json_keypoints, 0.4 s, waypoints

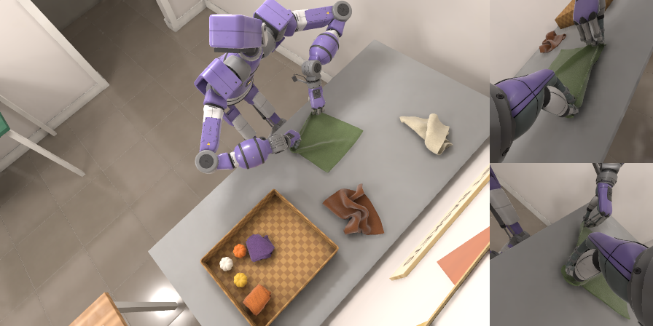R 363 -124 31, 1 0 -100, -4 100 0, 0, tips 18 46 121, 21 55 124, 4 55 124, -13 52 122. L 352 92 30, 0 1 -100, -77 64 1, 0, tips 15 -40 125, 21 -53 126, 4 -49 125, -13 -47 122. Base. Camera 818 -632 1311, -40 22 -89, 76 62 -19
{"right": {"points": [362.5, -124.5, 150.8, 363.6, -134.3, 30.8, 362.8, -114.3, 30.8], "thumb": [17.5, 46.0, 121.5], "index": [20.8, 54.8, 124.2], "middle": [4.0, 54.9, 124.1], "ring": [-12.7, 52.4, 121.9]}, "left": {"points": [352.5, 91.4, 150.2, 344.5, 98.6, 30.3, 359.9, 85.8, 30.2], "thumb": [15.4, -39.5, 125.3], "index": [21.2, -52.7, 126.4], "middle": [4.5, -48.7, 125.1], "ring": [-12.7, -46.8, 121.7]}, "base": [0.0, 0.0, 0.000]}

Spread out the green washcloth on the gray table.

{"right": {"points": [383.0, -126.3, 182.3, 382.7, -133.6, 62.1, 380.8, -113.1, 62.6], "thumb": [17.6, 57.8, 116.0], "index": [20.0, 46.5, 120.9], "middle": [4.7, 50.3, 122.3], "ring": [-12.7, 52.3, 121.9]}, "left": {"points": [381.5, 88.1, 183.8, 366.1, 98.8, 64.8, 382.5, 87.5, 63.4], "thumb": [17.8, -65.2, 114.6], "index": [19.6, -35.5, 120.0], "middle": [4.8, -44.0, 122.2], "ring": [-12.6, -47.2, 121.7]}, "base": [0.0, -0.1, 0.000]}
